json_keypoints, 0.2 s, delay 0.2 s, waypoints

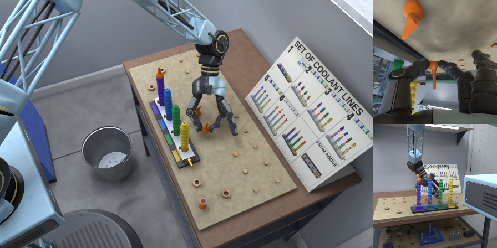R 676 8 67, -38 -50 -78, 80 -60 0, 18, tips 0 -24 176, 30 95 176, 0 18 178, -30 95 176. Base. Camera 298 -450 957, 30 47 -83, 84 -54 0
{"arm": {"points": [721.5, 68.4, 160.5, 661.0, 19.8, 67.0, 691.2, -3.1, 67.1], "thumb": [0.0, -23.6, 176.0], "index": [30.3, 94.9, 176.3], "middle": [0.0, 17.6, 178.0], "ring": [-30.3, 95.1, 176.3]}, "base": [0.0, 0.0, 0.000]}

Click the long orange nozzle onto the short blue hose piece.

{"arm": {"points": [721.6, 79.1, 131.7, 666.1, 14.0, 46.8, 684.3, -0.6, 49.3], "thumb": [0.0, -15.9, 173.7], "index": [30.3, 95.3, 175.9], "middle": [0.0, 6.4, 174.0], "ring": [-30.3, 95.0, 176.4]}, "base": [0.3, 0.1, 0.001]}
